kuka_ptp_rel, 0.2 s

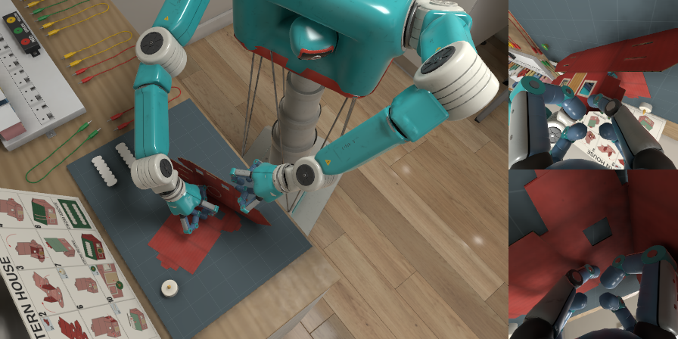R joints 72 12 -62 38 97 -73 -77, 555 -9 19, -13 46 -88, -26 84 48, 4, tips 0 2 122, 19 0 91, 0 20 91, -19 0 91. L joints 119 40 -138 103 58 16 52, 494 57 147, 21 -68 -71, -20 68 -71, 6, tips 0 0 123, 19 0 91, 0 -19 91, -19 0 91. Torso joints 468. Base. Camera 848 269 1017, -42 -21 -88, -51 86 4

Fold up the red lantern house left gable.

R: PTP_REL {A1 -0.05, A2 0.10, A3 0.02, A4 0.13, A5 0.01, A6 0.00, A7 0.01}
R: GRIP(18.8)
R: SET_thumb({thumb_x 0.0, thumb_y -1.7, thumb_z 0.5})
L: PTP_REL {A1 0.27, A2 -0.82, A3 -0.86, A4 -1.27, A5 -0.62, A6 1.33, A7 1.20}
L: GRIP(5.4)
